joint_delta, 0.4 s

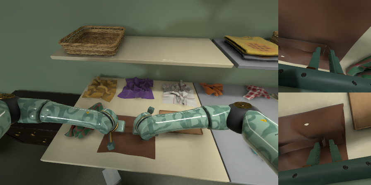R joints 72 12 -104 105 74 -97 131, 386 2 849, 31 1 -95, 1 -100 0, 25. L joints 72 41 -105 120 65 -88 118, 392 151 849, 31 0 -95, 0 100 0, 22. Torso joints 368. Base. Head 6 46. Camera 136 8 1406, 69 7 -72, 10 -100 0

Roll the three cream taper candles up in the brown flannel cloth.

R534500498549555470544505 L527512504553558454531508
